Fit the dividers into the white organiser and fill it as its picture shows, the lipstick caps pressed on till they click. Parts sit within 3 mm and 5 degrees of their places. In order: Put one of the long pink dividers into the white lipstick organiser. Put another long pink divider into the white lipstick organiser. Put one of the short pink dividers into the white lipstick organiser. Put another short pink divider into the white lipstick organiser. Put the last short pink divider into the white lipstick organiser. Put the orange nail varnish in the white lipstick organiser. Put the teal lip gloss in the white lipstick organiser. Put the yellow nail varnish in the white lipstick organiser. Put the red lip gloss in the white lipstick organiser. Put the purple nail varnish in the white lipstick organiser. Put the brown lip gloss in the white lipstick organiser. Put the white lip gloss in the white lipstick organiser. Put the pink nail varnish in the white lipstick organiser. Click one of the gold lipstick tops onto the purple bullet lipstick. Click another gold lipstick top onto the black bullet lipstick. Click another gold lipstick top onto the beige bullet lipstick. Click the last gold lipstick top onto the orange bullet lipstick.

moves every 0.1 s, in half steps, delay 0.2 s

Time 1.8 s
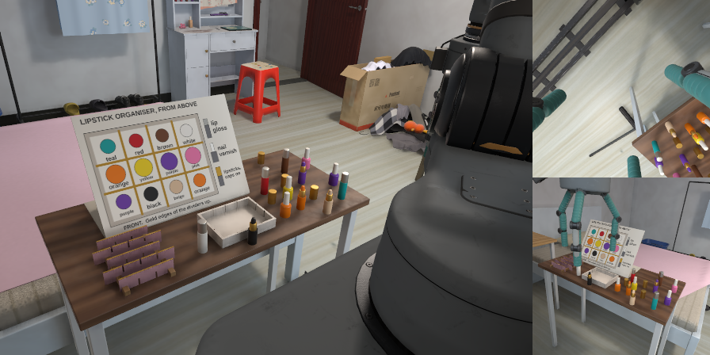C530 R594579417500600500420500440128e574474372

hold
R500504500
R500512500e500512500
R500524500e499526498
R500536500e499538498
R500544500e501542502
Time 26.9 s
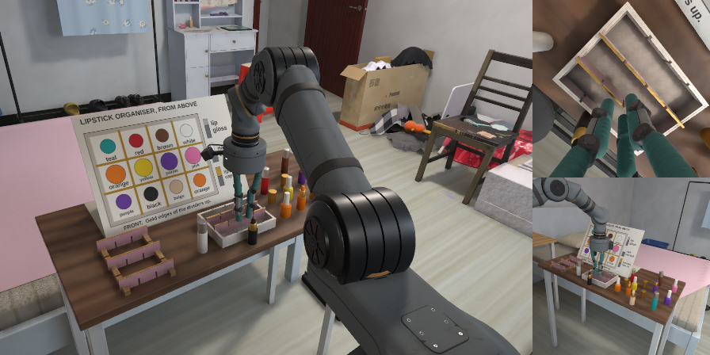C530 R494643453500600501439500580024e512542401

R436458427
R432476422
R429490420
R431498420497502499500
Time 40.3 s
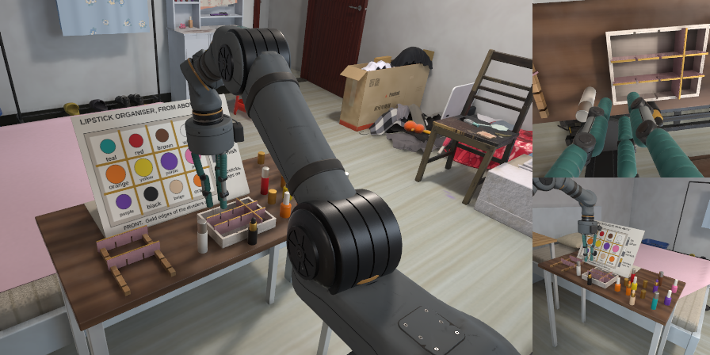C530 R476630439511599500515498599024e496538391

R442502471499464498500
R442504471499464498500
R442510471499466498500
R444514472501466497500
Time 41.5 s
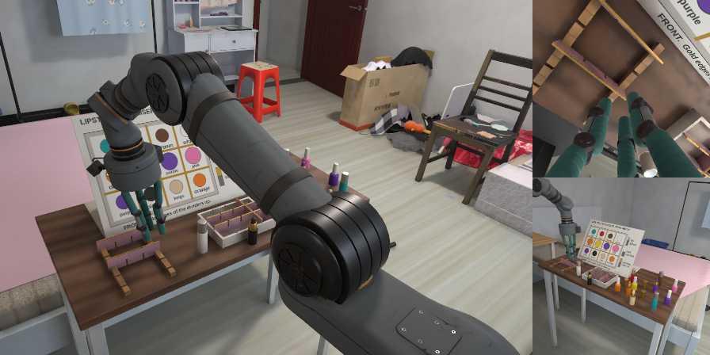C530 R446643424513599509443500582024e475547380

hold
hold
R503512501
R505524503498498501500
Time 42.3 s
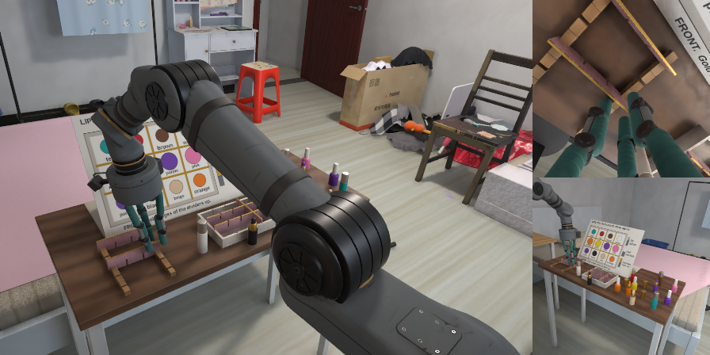C530 R447650424512599509440500580023e475549382

hold
hold
hold
hold
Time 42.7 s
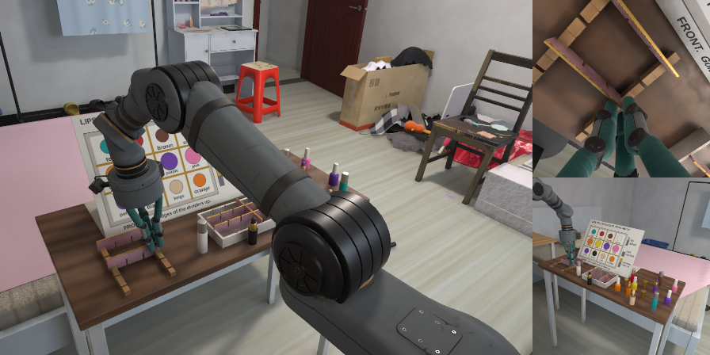C530 R447650424512599509440500580008e475549382

hold
R499486498
R499468498500502500500
R499454498499510498500
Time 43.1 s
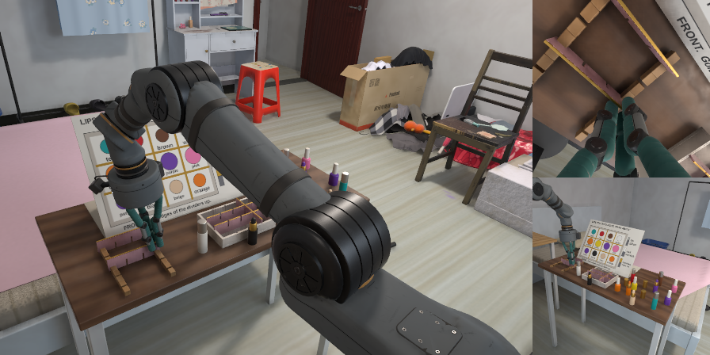C530 R447649424512599509440500580007e475549382

R503446501499518498500
R512446504499528498500
R525452511499534498500
R535460516499538498500
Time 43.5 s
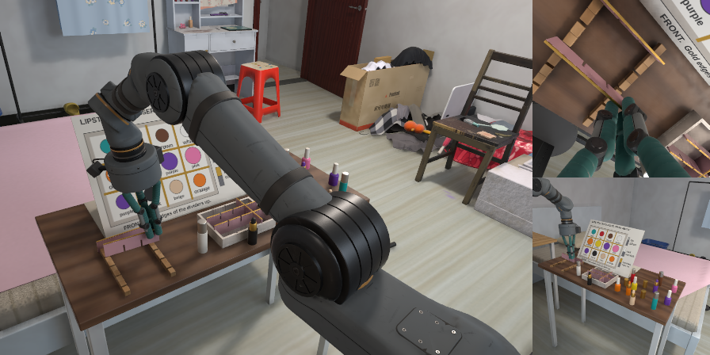C530 R447638425514599508451500587007e477544380

R540468520499538498500
R545476521500536500500
R549482520500536500500
R549486522499538498500
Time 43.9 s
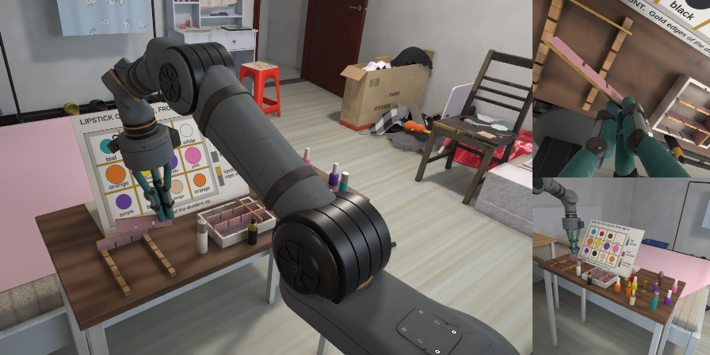C530 R456631429516599504477500597007e482542383

R550490523497538499500
R552496525499536498500
R552496525499536498500
R552496523499536498500
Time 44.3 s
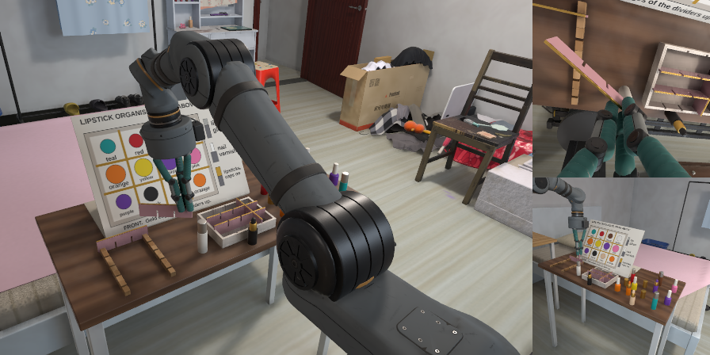C530 R468628434517599498508501600007e488542388

R552498523499538498500
R552502523499538498500
R550502523500536500500
R551502525500536500500
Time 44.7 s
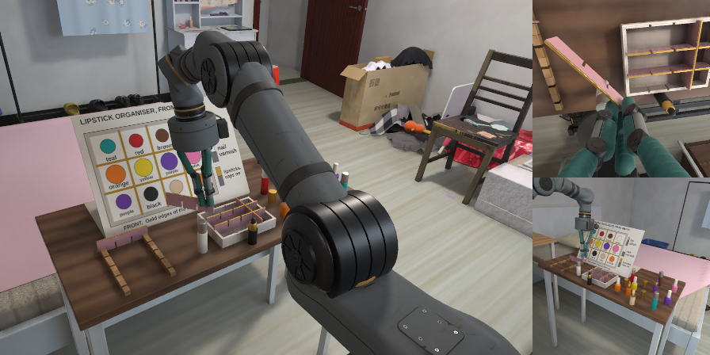C530 R478628439517598493533501594007e494544394

R552502525500536500500
R552508523499536498500
R550514523499536498500
R545524521499538498500
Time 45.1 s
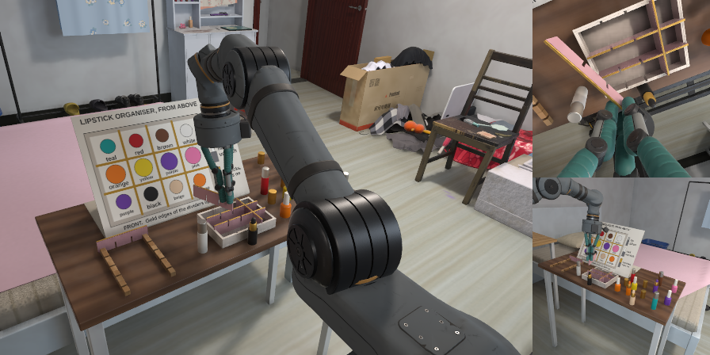C530 R489629444514598489557501582007e502546399

R538532519502536499500
R525538513502530499500
R511534507500522500500
R503522503
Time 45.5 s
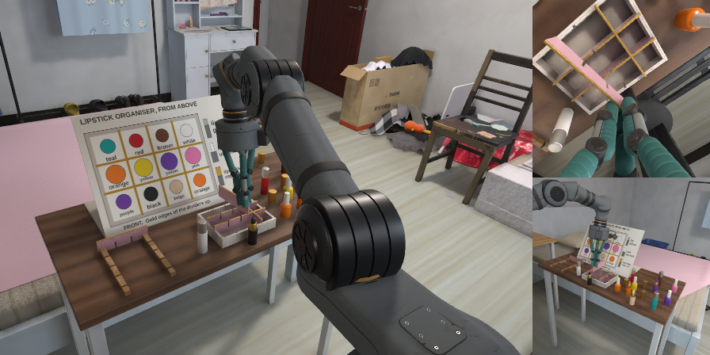C530 R497635448512598485577501564007e507552404

R501508502
R500500500502500499500
hold
hold
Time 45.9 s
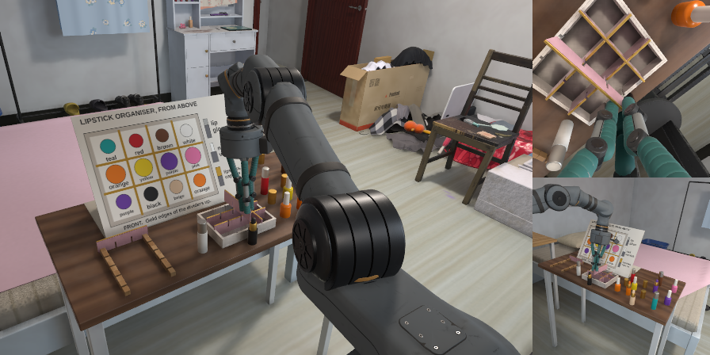C530 R498638448511598485580500560007e508554405

hold
R500504500
R499508498
R499512498503502501500
R500512500
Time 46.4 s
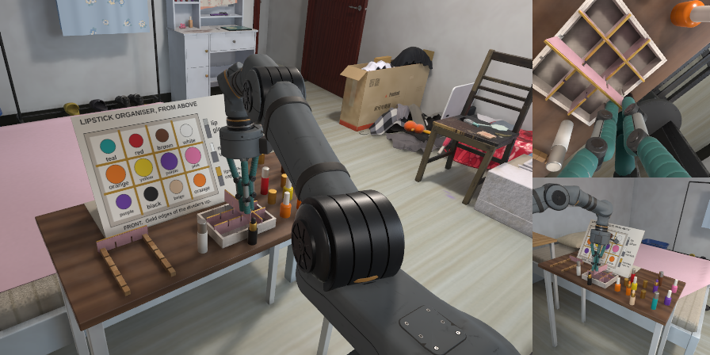C530 R498639448511598485580500560007e508554404

R500510500500500500500
R500510500
R501510502
R500508500
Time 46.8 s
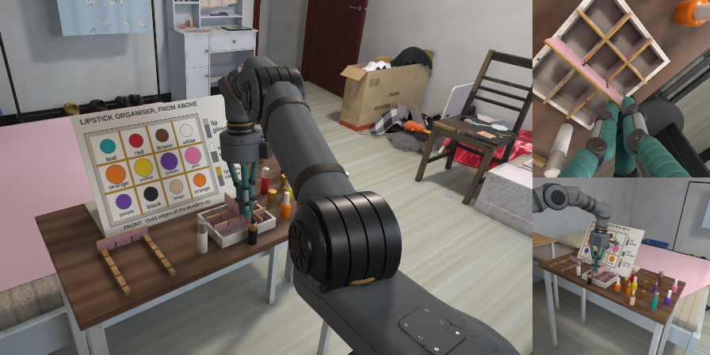C530 R498641448511598485580500560007e507555404

R500506500
R498504501
R498506501503500501500
R500508500
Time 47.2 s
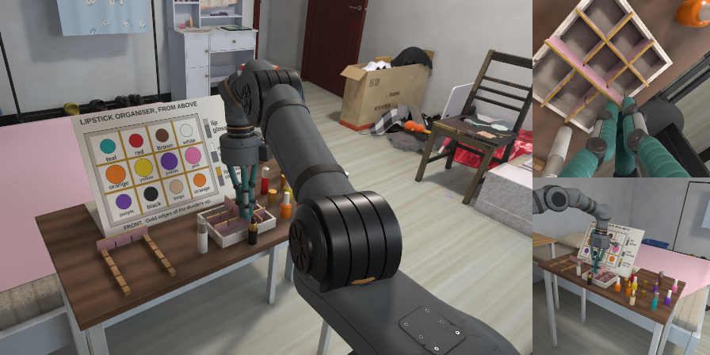C530 R498643448511598485580500560007e507556405

R502510499503500501500
R500510500503500503500
R500510500
R500510500
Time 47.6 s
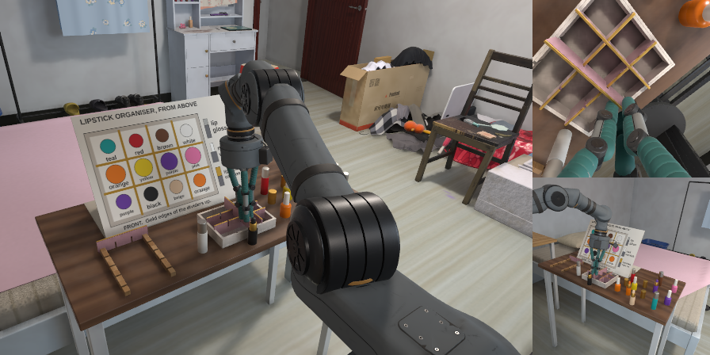C530 R498645448510599487580500560007e507554404

R500510500
R500510500
R500510500
R500510500
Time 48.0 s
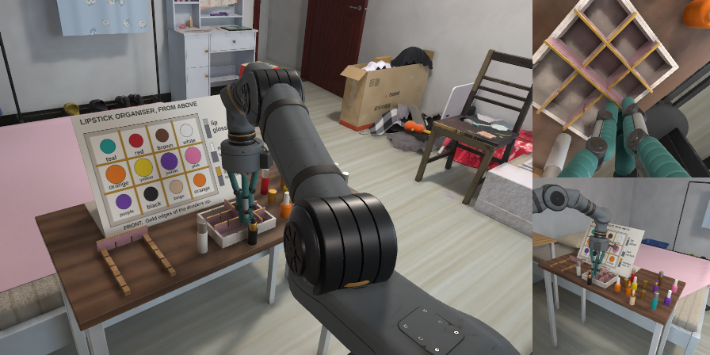C530 R498647448509599488580500560007e507555404

R500506500
hold
hold
R500500500500500500514
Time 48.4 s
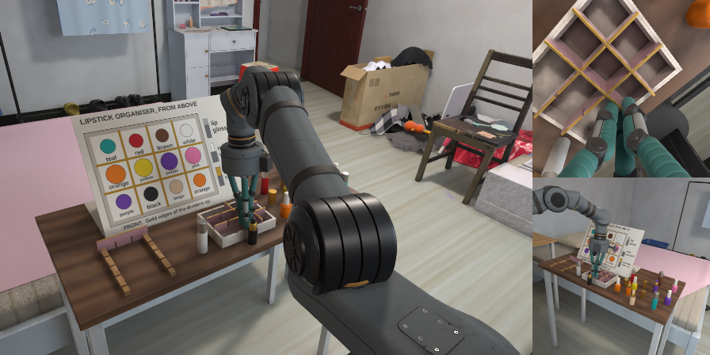C530 R498649448509599488580500560007e507556404

R500502500500500500508
hold
hold
hold
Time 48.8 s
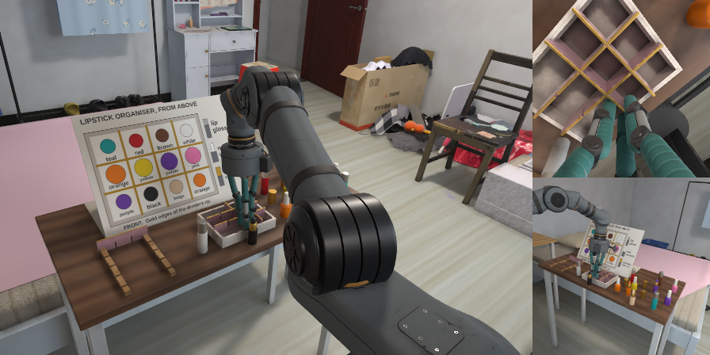C530 R498649448509599488580500560015e507556404

hold
R500486500
R497472499500496500509
R491466499503486501500
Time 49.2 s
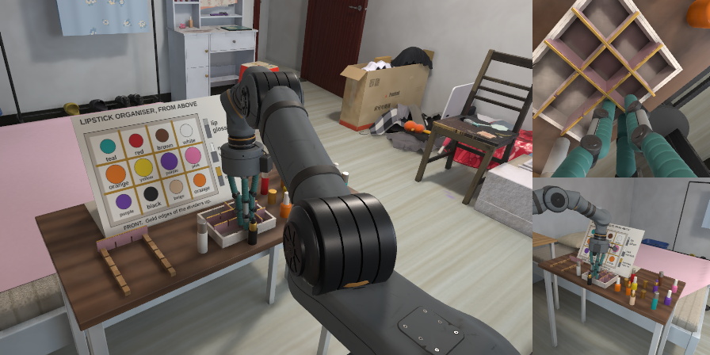C530 R498648448509599488580500560015e507555404

R480470496503476501500
R465478495503468501500
R453490492503466503500
R451498491503464503500
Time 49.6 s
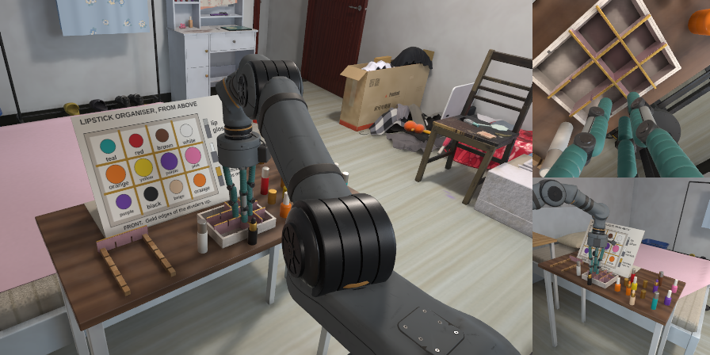C530 R493642447509599491569500572024e504550401

R451502491503464503500
R449502492503464503500
R449504492506464504500
R449504492506464504500
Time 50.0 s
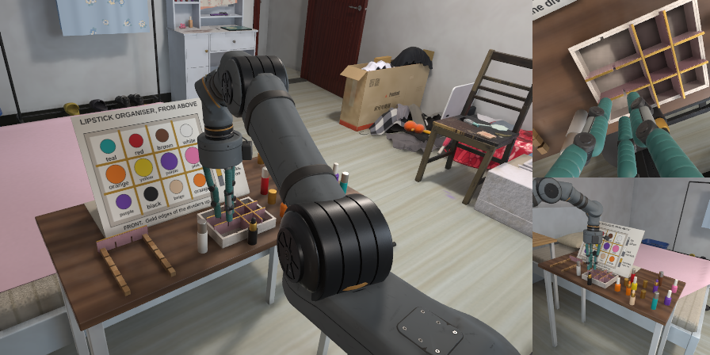C530 R483642445509600496547499588024e498549397

R449502492503464503500
R449502492503464503500
R449504494504464505500
R449504492504464505500
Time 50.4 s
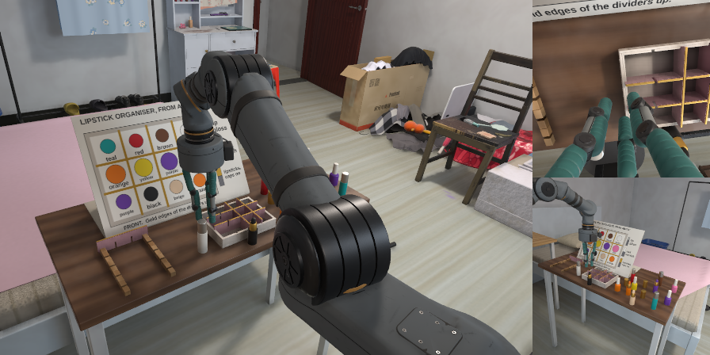C530 R471642443507600501521497598024e492548394

R449504492503464503500
R448504490503464503500
R449504492506464504500
R449502492506464504500
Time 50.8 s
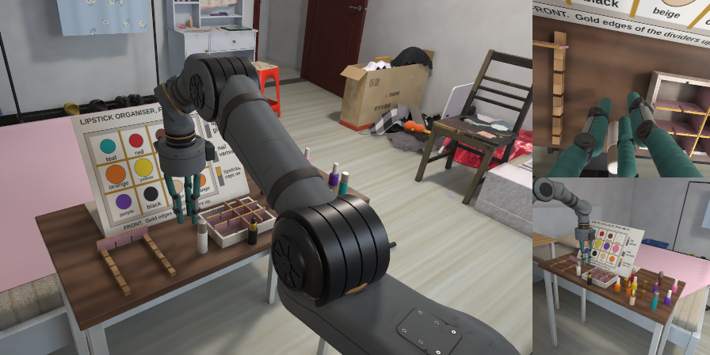C530 R460643442503600505494495600024e487549391

R449502492504464505500
R449504492504466505500
R451504491503464503500
R450504489503464503500
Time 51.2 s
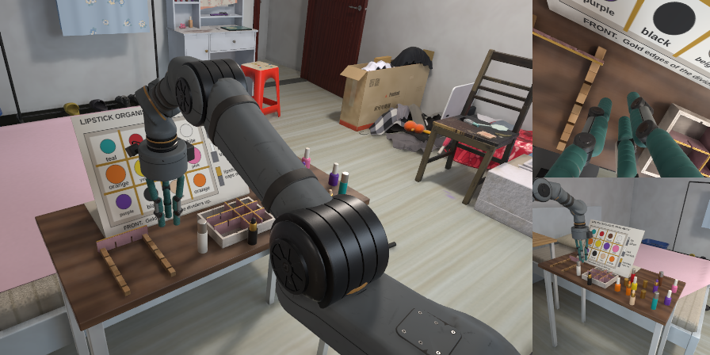C530 R449644440498600509468491594024e483550389

R451504491504466505500
R456504494504470505500
R467500496503476503500
R482500497
